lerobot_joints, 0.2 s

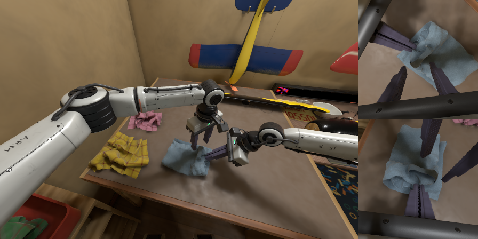R joints 77 62 -103 115 -87 38 -32, 414 -132 807, 13 57 -81, 98 -22 0, 2. L joints 85 -5 -92 70 86 -86 -73, 452 -91 857, 0 0 -100, -53 85 0, 58. Torso joints 336. Base. Head 0 45. Camera 151 0 1307, 71 0 -71, 0 -100 0
{"right_j1.pos": 77.3, "right_j2.pos": 61.5, "right_j3.pos": -103.0, "right_j4.pos": 114.8, "right_j5.pos": -87.2, "right_j6.pos": 38.4, "right_j7.pos": -32.2, "right_grip.pos": 2, "left_j1.pos": 85.3, "left_j2.pos": -4.9, "left_j3.pos": -92.3, "left_j4.pos": 70.2, "left_j5.pos": 86.2, "left_j6.pos": -86.4, "left_j7.pos": -72.8, "left_grip.pos": 45, "t1.pos": 336.0, "forward.pos": 0.0, "left.pos": 0.0, "turn_left.pos": 0.0, "pan.pos": 0.1, "tilt.pos": 45.0}

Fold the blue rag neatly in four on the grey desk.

{"right_j1.pos": 77.3, "right_j2.pos": 61.5, "right_j3.pos": -103.0, "right_j4.pos": 114.8, "right_j5.pos": -87.2, "right_j6.pos": 38.4, "right_j7.pos": -32.3, "right_grip.pos": 0, "left_j1.pos": 83.2, "left_j2.pos": -5.1, "left_j3.pos": -93.5, "left_j4.pos": 69.4, "left_j5.pos": 84.6, "left_j6.pos": -84.7, "left_j7.pos": -73.1, "left_grip.pos": 48, "t1.pos": 335.9, "forward.pos": 0.0, "left.pos": 0.1, "turn_left.pos": 0.0, "pan.pos": 0.3, "tilt.pos": 45.0}
